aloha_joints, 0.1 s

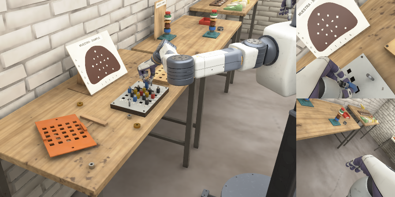R joints 119 75 -74 128 -94 113 -105, 398 -340 327, 0 0 -100, 88 -48 0, 96, tips 15 -12 123, 21 106 124, 4 106 125, -13 107 122, -28 104 102. L joints 93 94 -100 119 51 -69 71, 458 500 74, 0 1 -100, -80 -60 -1, 2, tips 15 -35 124, 16 -60 126, 6 -45 63, -10 -42 56, -22 -42 50. Torso joints 656. Base. Camera -732 1107 726, 77 -40 -49, -46 -89 0
[1.618, 1.636, -1.740, 2.073, 0.892, -1.198, 1.235, 0.02, 0.015, -0.035, 0.124, 0.016, -0.060, 0.126, 0.006, -0.045, 0.063, -0.010, -0.042, 0.056, -0.022, -0.042, 0.050, 2.077, 1.301, -1.292, 2.240, -1.646, 1.973, -1.841, 1.00, 0.015, -0.012, 0.123, 0.021, 0.106, 0.124, 0.004, 0.106, 0.125, -0.013, 0.107, 0.122, -0.028, 0.104, 0.102, 0.656, 0.000, 0.000, 0.000]

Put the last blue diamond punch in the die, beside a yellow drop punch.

[1.603, 1.647, -1.753, 2.093, 0.838, -1.169, 1.264, 0.00, 0.016, -0.045, 0.121, 0.018, -0.051, 0.123, 0.006, -0.045, 0.063, -0.010, -0.042, 0.056, -0.021, -0.041, 0.051, 2.077, 1.302, -1.292, 2.241, -1.646, 1.973, -1.841, 1.00, 0.015, -0.012, 0.123, 0.021, 0.106, 0.124, 0.004, 0.106, 0.125, -0.013, 0.107, 0.122, -0.028, 0.104, 0.102, 0.656, 0.000, 0.000, 0.000]
